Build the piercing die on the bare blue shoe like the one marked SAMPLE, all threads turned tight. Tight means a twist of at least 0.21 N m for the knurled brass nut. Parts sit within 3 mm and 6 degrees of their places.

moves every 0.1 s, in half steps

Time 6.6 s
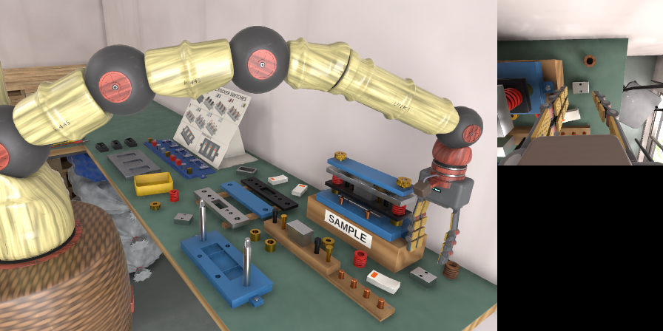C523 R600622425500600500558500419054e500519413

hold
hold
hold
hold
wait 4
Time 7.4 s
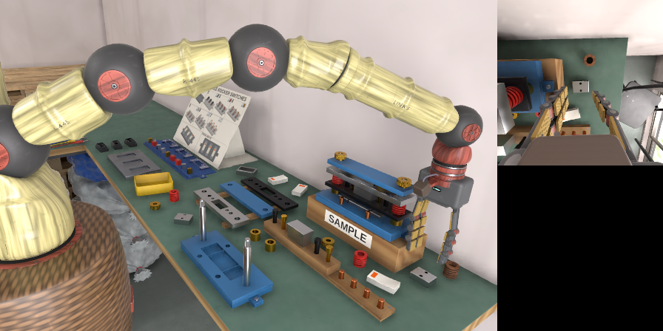C523 R600622425500600500558500419054e500519413

R498516501
R498534501
R496552499
R498550499
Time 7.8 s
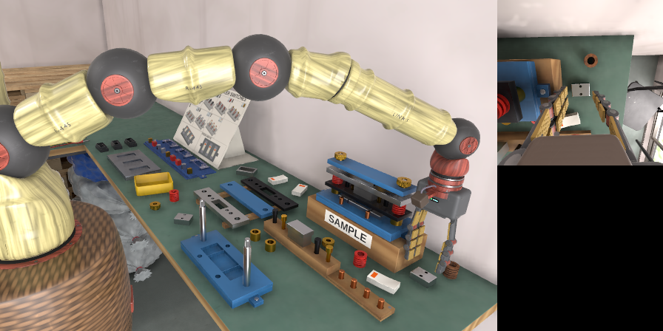C523 R600629425499600500558500419054e501523413

R498544499
R496536499
R496520501
hold
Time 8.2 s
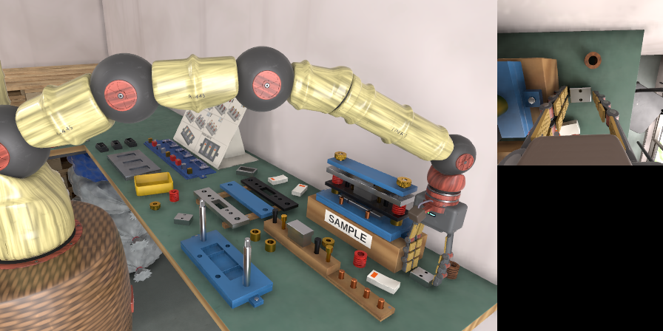C523 R600636425499600500558500419054e502527413

hold
R496496499499500498480
R496496499
hold
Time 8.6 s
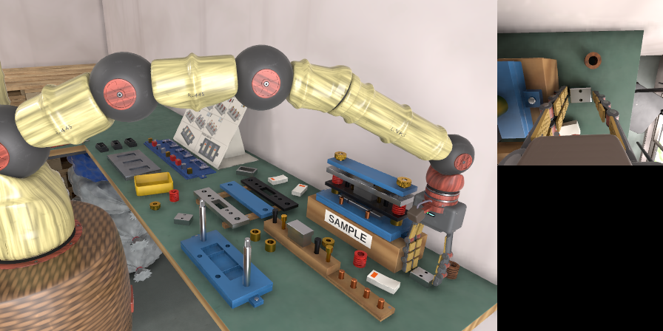C523 R600636425500600500558500419054e502527413

hold
hold
hold
R496496499
hold
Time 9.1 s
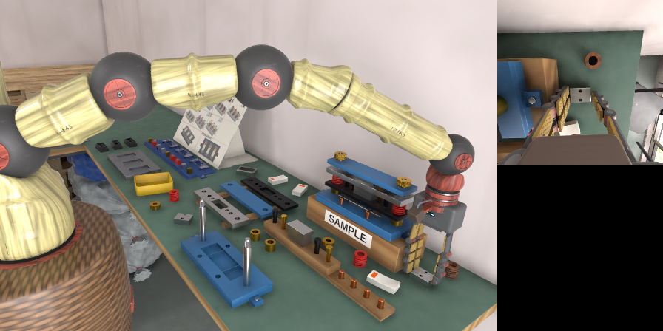C523 R600636425500600500558500419046e502527413

hold
hold
hold
hold
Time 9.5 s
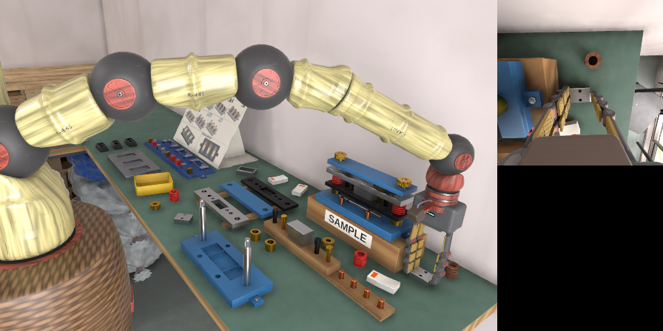C523 R600636425500600500558500419046e502527413

R496476499
R496452499
R498416501
R496392499
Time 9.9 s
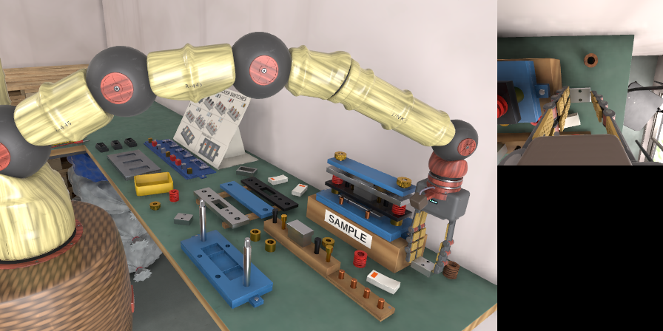C523 R600626425500600500558500419046e500522413

R494378500
R489376499500502500500
R479382500501508502500
R469382501501514502500
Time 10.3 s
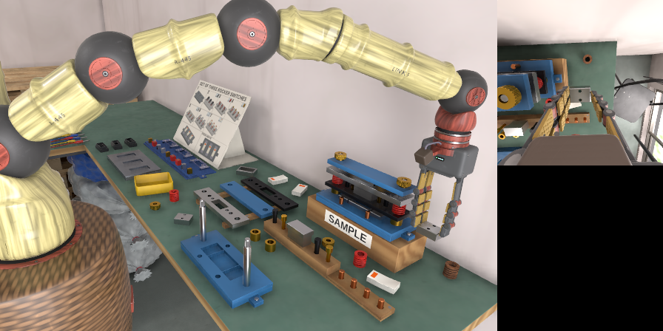C523 R598602425500600500555500417046e496508412

R450392500500520500500
R431400499500528500500
R410418499500536500500
R398436499501542502500
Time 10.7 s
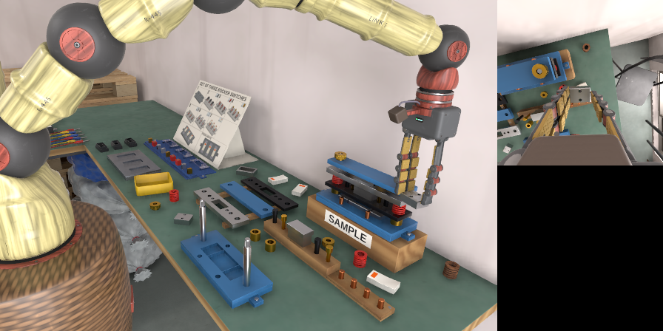C523 R583584425501600500537499407046e483488411

R389460499501546502500
R385478498501550502500
R381494499501550502500
R381502499501550502500
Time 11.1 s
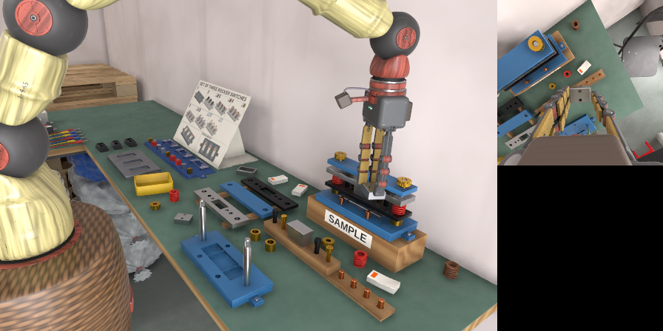C523 R560581425501600500503500400046e465471410

R381506499501550502500
R382506497501550502500
R382506497501550502500
R382508497501550502500
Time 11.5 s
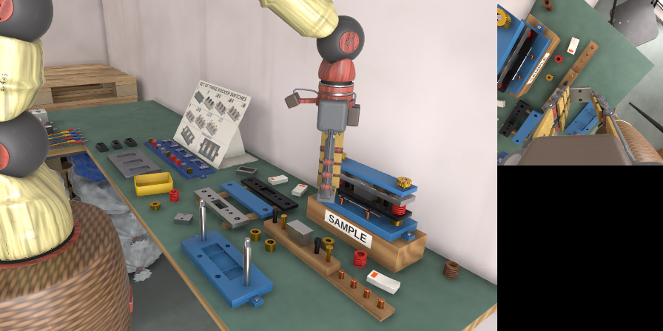C523 R536583424501600500468500405046e448461409

R380508497501550502500
R382508497501550502500
R382510497501550502500
R384516496501548502500
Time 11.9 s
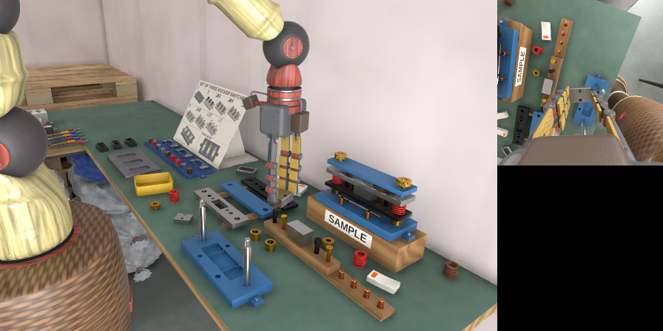C523 R513586424501600499437500422046e431454407

R391532498501546502500
R401552498501542504500
R424576497501532504500e508508506
R447594497501522502500e539518512
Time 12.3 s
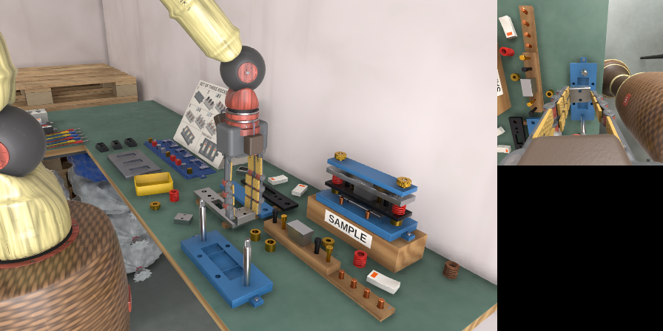C523 R495598423500600499419500441046e423453407

R472606498500512500500e566532518
R487610498e580542518
R496600499
R498584499
